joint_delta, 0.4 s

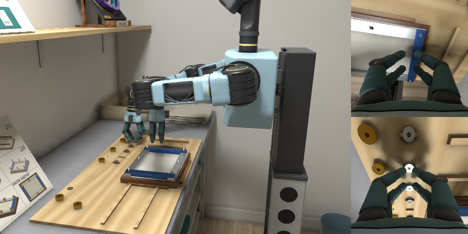R joints 68 40 -81 72 -102 79 32, 552 -242 861, 0 5 -100, -100 0 0, 10, tips 19 -13 131, 19 13 131, -19 13 131, -19 -13 131. L joints 82 -1 -96 84 -98 82 3, 399 -100 925, 1 -2 -100, 13 -99 2, 16, tips 19 16 131, 19 -16 131, -19 -16 131, -19 16 131. Torso joints 735. Base. Camera 56 1143 1403, 20 -94 -29, -98 -21 0

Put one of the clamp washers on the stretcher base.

R493499499495497488496490t500507500i500493500m500493500r500507500 L489700532559482445721501t500501500m500500500r500499500 B500500500
